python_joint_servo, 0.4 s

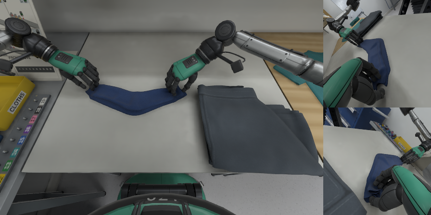R joints 78 44 -74 94 114 -71 -70, 464 -67 819, -4 11 -99, -34 93 12, 26, tips 15 26 125, 21 67 126, 4 67 125, -12 67 122, -28 69 109. L joints 84 65 -82 82 128 -80 -92, 487 284 817, -4 -11 -99, 20 97 -12, 25, tips 15 -27 124, 21 -67 125, 4 -68 126, -12 -67 122, -28 -70 109. Torso joints 183. Base. Head 0 48. Camera 161 0 1210, 51 0 -86, 0 -100 0
right.servo_j([1.360, 0.769, -1.300, 1.639, 1.986, -1.242, -1.214])
right.gripper.move(0.026)
right.move_thumb(0.015, 0.026, 0.125)
right.move_index(0.021, 0.067, 0.126)
right.move_middle(0.004, 0.067, 0.125)
right.move_ring(-0.012, 0.067, 0.122)
right.move_little(-0.028, 0.069, 0.109)
left.servo_j([1.461, 1.129, -1.428, 1.430, 2.235, -1.403, -1.605])
left.gripper.move(0.025)
left.move_thumb(0.015, -0.027, 0.124)
left.move_index(0.021, -0.067, 0.125)
left.move_middle(0.004, -0.068, 0.126)
left.move_ring(-0.012, -0.067, 0.122)
left.move_little(-0.028, -0.070, 0.109)
torso.move(0.183)
base.move(0.000, 0.000, 0.000)
head.move(-0.001, 0.837)

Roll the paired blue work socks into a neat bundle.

right.servo_j([1.355, 0.770, -1.300, 1.635, 1.989, -1.242, -1.219])
right.gripper.move(0.029)
right.move_thumb(0.016, 0.022, 0.126)
right.move_index(0.021, 0.066, 0.126)
right.move_ring(-0.012, 0.066, 0.122)
left.servo_j([1.459, 1.128, -1.429, 1.426, 2.235, -1.403, -1.609])
left.gripper.move(0.000)
left.move_thumb(0.018, -0.055, 0.114)
left.move_index(0.020, -0.052, 0.120)
left.move_middle(0.004, -0.058, 0.123)
left.move_ring(-0.012, -0.061, 0.122)
left.move_little(-0.028, -0.062, 0.109)
head.move(0.000, 0.838)
